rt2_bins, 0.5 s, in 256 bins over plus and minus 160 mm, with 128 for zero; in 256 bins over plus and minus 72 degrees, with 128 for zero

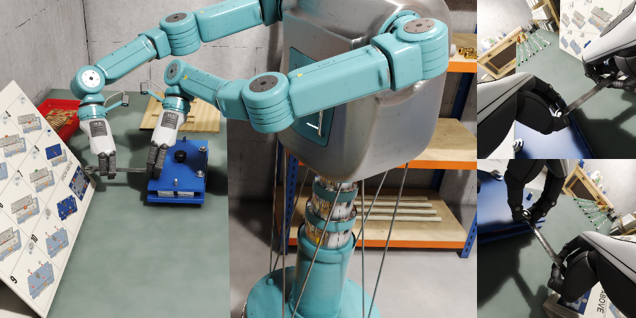R 604 -95 43, 0 0 -100, 9 100 0, 0, tips 17 41 106, 20 51 108, 7 45 62. L 502 -49 71, 19 -7 -98, -44 -90 -2, 16, tips 15 -31 125, 24 -62 125, 7 -62 126. Base. Camera 780 878 635, -41 -77 -49, -89 45 5

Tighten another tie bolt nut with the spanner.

0 128 128 128 128 128 128 254 128 127 127 128 129 128 128 127 132 128 128 128 128 128 128 203 128 131 128 128 126 128 128 125 129 128 128 128
